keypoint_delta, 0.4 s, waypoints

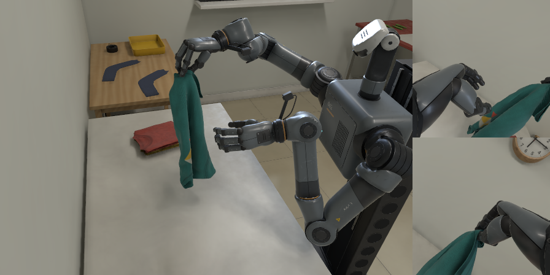R -60 404 908, -53 81 -25, -73 -59 -34, 0, tips 15 37 124, 24 51 125, 6 51 124, -13 48 121. L 66 514 765, -71 31 63, 67 3 74, 46, tips 17 -16 124, 26 -78 125, 6 -78 124, -15 -78 121. Base. Camera 1671, 1 58 81, 100 -2 0

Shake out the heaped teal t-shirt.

R485498484497502516496502518t504524491i499485493m500495498r500500500 L518502528480469499484472484t500500500i500500500m500500500r500500500 B500500500
